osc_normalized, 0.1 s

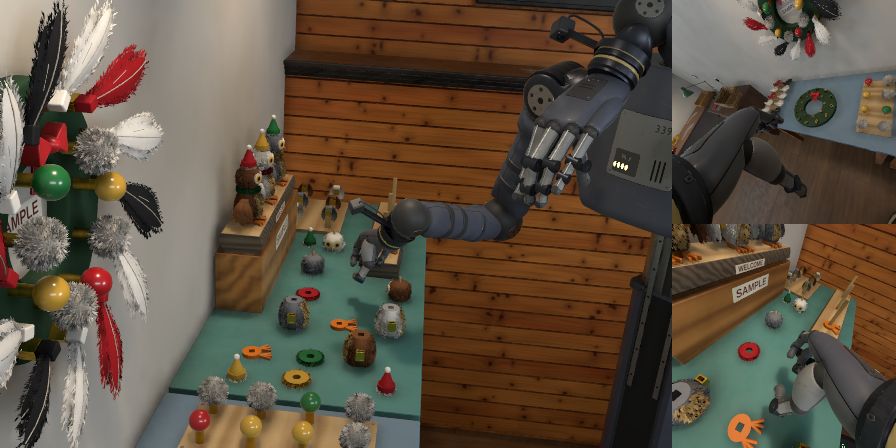R 352 -462 70, 31 -23 -92, -55 -83 3, 29, tips 16 17 107, 16 78 107, 6 43 74, -10 40 66, -21 39 59. L 554 134 482, 0 0 -100, -100 0 0, 96, tips 15 12 123, 21 -106 124, 4 -106 125, -13 -107 122, -28 -104 102. Base. Camera 1332 672 775, -59 -72 -37, -79 62 5

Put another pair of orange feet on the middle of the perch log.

[0.109, 0.072, -0.080, 0.001, 0.009, 0.037, 0.40, 0.000, 0.000, 0.000, 0.000, 0.000, 0.000, 0.000, 0.000, 0.000, 0.000, 0.000, 0.000, 0.000, 0.000, 0.000, 0.000, 0.000, 0.000, 0.000, 0.000, 0.000, -1.00, 0.000, 0.000, 0.000, 0.000, 0.000, 0.000, 0.000, 0.000, 0.000, 0.000, 0.000, 0.000, 0.000, 0.000, 0.000, 0.000, 0.000, 0.000]
